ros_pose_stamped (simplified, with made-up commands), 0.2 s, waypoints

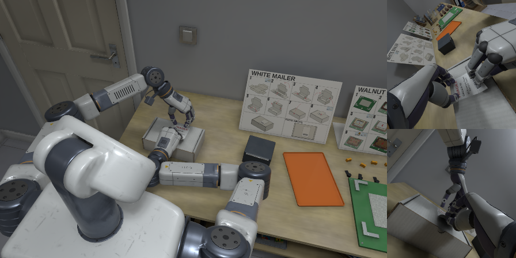R 545 24 92, 71 -10 -69, 69 -4 72, 0, tips 15 41 124, 23 52 125, 7 52 125, -10 43 56, -22 41 51. L 622 14 95, 0 0 -100, -3 100 0, 28, tips 15 -25 124, 21 -68 125, 4 -68 126, -13 -69 122, -27 -71 109. Base. Camera -140 -211 894, 67 15 -72, 24 -97 2
right_pose: {position: {x: 0.5452, y: 0.0244, z: 0.0924}, orientation: {x: 0.678, y: 0.622, z: 0.248, w: 0.304}}
right_gripper: {position: 0.0000}
right_thumb: {thumb_x: 0.0149, thumb_y: 0.0408, thumb_z: 0.1238}
right_index: {index_x: 0.0235, index_y: 0.0518, index_z: 0.1252}
right_middle: {middle_x: 0.0065, middle_y: 0.0523, middle_z: 0.1253}
right_ring: {ring_x: -0.0100, ring_y: 0.0430, ring_z: 0.0555}
right_little: {little_x: -0.0218, little_y: 0.0415, little_z: 0.0508}
left_pose: {position: {x: 0.6220, y: 0.0145, z: 0.0947}, orientation: {x: 0.016, y: -1.000, z: -0.001, w: 0.002}}
left_gripper: {position: 0.0281}
left_thumb: {thumb_x: 0.0148, thumb_y: -0.0250, thumb_z: 0.1243}
left_index: {index_x: 0.0206, index_y: -0.0678, index_z: 0.1253}
left_middle: {middle_x: 0.0042, middle_y: -0.0683, middle_z: 0.1255}
left_ring: {ring_x: -0.0127, ring_y: -0.0692, ring_z: 0.1220}
left_little: {little_x: -0.0274, little_y: -0.0709, little_z: 0.1090}
base: {forward: 0.0000, left: 0.0000, turn_left: 0.000}

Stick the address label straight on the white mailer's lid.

right_pose: {position: {x: 0.5449, y: 0.0250, z: 0.0929}, orientation: {x: 0.677, y: 0.622, z: 0.249, w: 0.304}}
right_thumb: {thumb_x: 0.0151, thumb_y: 0.0487, thumb_z: 0.1212}
right_index: {index_x: 0.0218, index_y: 0.0465, index_z: 0.1229}
right_middle: {middle_x: 0.0058, middle_y: 0.0480, middle_z: 0.1237}
right_ring: {ring_x: -0.0101, ring_y: 0.0433, ring_z: 0.0553}
right_little: {little_x: -0.0213, little_y: 0.0415, little_z: 0.0508}
left_pose: {position: {x: 0.6217, y: 0.0135, z: 0.0787}, orientation: {x: 0.017, y: -1.000, z: 0.000, w: 0.002}}
left_gripper: {position: 0.0277}
left_thumb: {thumb_x: 0.0147, thumb_y: -0.0250, thumb_z: 0.1243}
left_index: {index_x: 0.0206, index_y: -0.0676, index_z: 0.1252}
left_middle: {middle_x: 0.0043, middle_y: -0.0675, middle_z: 0.1247}
left_little: {little_x: -0.0273, little_y: -0.0712, little_z: 0.1090}
base: {forward: 0.0000, left: 0.0002, turn_left: 0.000}
